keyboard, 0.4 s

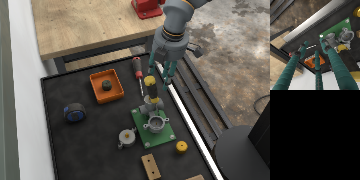R 71 710 610, -13 99 0, 47 6 -88, 51. Base. Camera 1775, -2 78 62, 100 2 0

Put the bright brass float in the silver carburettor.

> d53 f3 s87 k1 e6 l3
